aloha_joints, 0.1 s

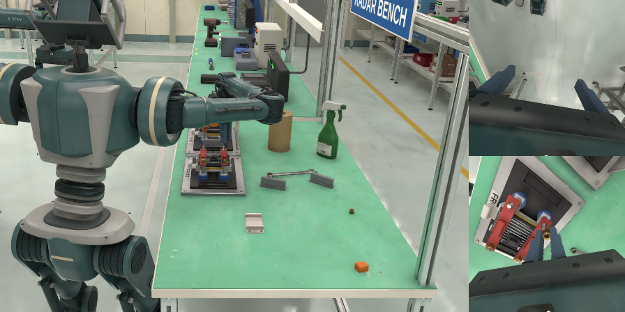R joints 82 51 -84 92 -95 91 -23, 499 -274 972, 0 -1 -100, 90 -44 1, 13. L joints -15 127 37 123 -51 84 -132, 328 256 1162, 0 0 -100, 0 100 0, 110. Torso joints 429. Base. Camera -1142 -662 1619, 90 19 -39, 22 -97 3
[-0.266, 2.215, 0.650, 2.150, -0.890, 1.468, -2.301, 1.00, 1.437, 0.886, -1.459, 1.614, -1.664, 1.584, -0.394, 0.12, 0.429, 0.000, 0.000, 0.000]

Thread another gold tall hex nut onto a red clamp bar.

[-0.266, 2.215, 0.650, 2.150, -0.890, 1.468, -2.301, 1.00, 1.435, 0.885, -1.456, 1.623, -1.653, 1.585, -0.439, 0.00, 0.429, 0.000, 0.000, 0.000]
